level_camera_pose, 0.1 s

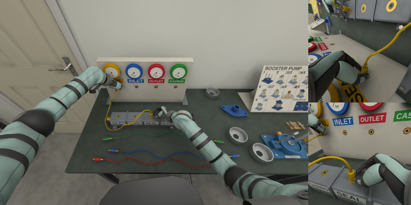R 0 581 410, -75 65 4, 7 1 100, 0, tips 9 35 102, 14 54 105, 6 37 60. L -232 502 562, -25 72 65, -94 -34 2, 5, tips 19 -28 104, 13 -54 105, 6 -38 52. Base. Head -6 47. Camera 657, 0 75 66, 100 0 0
R500645352425565504507501600000t500500500i500500500m500500500 L442625391475572565406466502005t500500500i500500500m500500500 B500500500 E500500

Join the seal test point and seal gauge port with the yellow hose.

R500645352424565504507501600031t504472501i499514501m499500502 L442625390475572565406466502006t500501500i500499500
